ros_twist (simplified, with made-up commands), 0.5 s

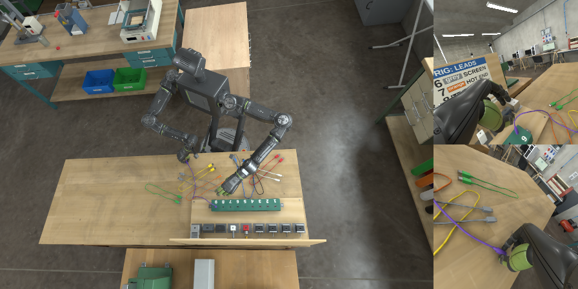R 408 19 15, 0 1 -100, 84 -55 0, 1, tips 15 35 125, 16 59 126, 6 43 74, -10 40 66, -21 39 60. L 501 385 228, 43 -45 -78, -88 0 -48, 24, tips 15 -27 124, 23 -67 125, 6 -66 125, -10 -40 66, -21 -39 60. Base. Camera 704 710 1492, -31 -34 -89, -51 85 -15

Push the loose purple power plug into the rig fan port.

right_twist: {linear: {x: 0.000, y: 0.000, z: 0.000}, angular: {x: 0.00, y: 0.00, z: 0.00}}
right_gripper: {position: 0.000}
right_thumb: {thumb_x: 0.004, thumb_y: 0.023, thumb_z: -0.009}
right_index: {index_x: 0.005, index_y: -0.025, index_z: -0.011}
right_middle: {middle_x: 0.000, middle_y: 0.000, middle_z: -0.008}
right_ring: {ring_x: 0.000, ring_y: 0.000, ring_z: -0.008}
right_little: {little_x: -0.001, little_y: 0.000, little_z: -0.005}
left_twist: {linear: {x: 0.000, y: 0.000, z: 0.000}, angular: {x: 0.00, y: 0.00, z: 0.00}}
left_gripper: {position: 0.024}
left_thumb: {thumb_x: 0.000, thumb_y: 0.000, thumb_z: 0.000}
left_index: {index_x: 0.000, index_y: 0.000, index_z: 0.000}
left_middle: {middle_x: 0.000, middle_y: 0.000, middle_z: 0.000}
left_ring: {ring_x: 0.000, ring_y: 0.000, ring_z: 0.000}
left_little: {little_x: 0.000, little_y: 0.000, little_z: 0.000}
cmd_vel: {linear: {x: 0.000, y: 0.000}, angular: {z: 0.000}}
